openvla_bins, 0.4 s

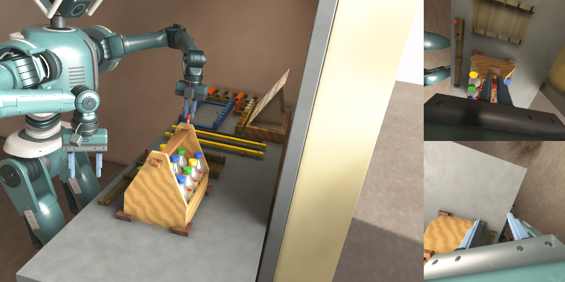R -343 85 1048, -12 91 40, -96 0 -29, 56. L -84 -96 1425, -13 91 40, 96 21 -17, 12. Base. Camera 1539, 12 -91 -40

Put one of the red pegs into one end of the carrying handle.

128 128 128 128 128 128 130 126 140 133 128 128 128 1 128 128 128
